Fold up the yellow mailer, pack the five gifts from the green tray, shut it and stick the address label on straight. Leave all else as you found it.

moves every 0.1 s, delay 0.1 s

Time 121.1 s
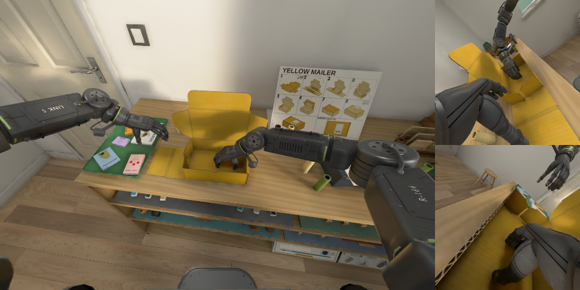C549 R512642340499600500402499518055t513506604i518573605m503573605r490574602l477575591e591574294 L444611348514599502402514489081t513511603i518411604m504410605r489410602l476411585e392549280 E500549

L541508485501500492500t500485501i500515501m500512500r500513500l501509504
L552509481501500490500t500487500i500513500m500512500r500513500l501509504
L553512480501501490500t500489500i500507500m500512500r500513500l500509503
L547521482501501491500t500494500i500505500m500512500r500507500l500510502
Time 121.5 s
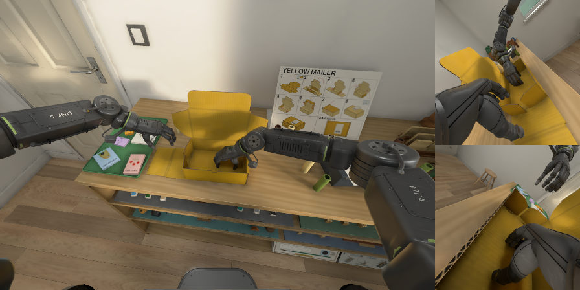C549 R512642340499600500402499518055t513506604i518573605m503573605r490574602l477575591e591574294 L458613343523597503403523489054t513493604i518429605m504424605r489425602l477422590e392552281 E500549

L537530487501500493500t500497500i500502500m500501500r500506500l500509501
Rt500502501m499507501 L523534493501500495500t501486498i500509499m500501499r500504500
L514531499t500498500i500502500m500503500r500503500l500501500
L514520504500500499500t501488498i500506499m500506499l500501500
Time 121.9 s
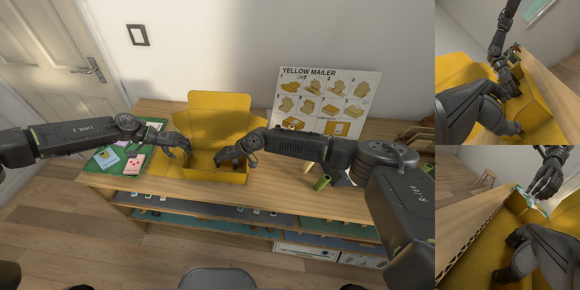C549 R512642340499600500402499518054t513506605i518573605m503573605r490574602l477575591e590574295 L470623338530595503405530490038t513483604i518436605m504429605r489433602l477432592e395559284 E500549

L521510506t499505501i500498501m500504501
Rt500499500m499506501 L527503505
Rt500505500i500496500m500500501 L530501500t499507501
Rt501513499i500492500m500496500 L530500493i500499500
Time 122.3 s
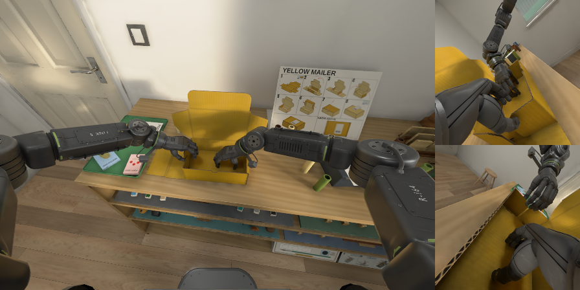C549 R512642340500600500402500518054t513506605i518573605m503573605r490574602l477575591e590574295 L476627340530595503405531490036t513484604i518436606m504434605r489434602l477432592e399561287 E500549

Rt501520498i500489500m500495500 L527500489
Rt501518498i500494500 L517500492t501501500
Rt500512499i500500499m500497500 L506498497t501500500
Rt500502500i500504500m500499500 L494495503
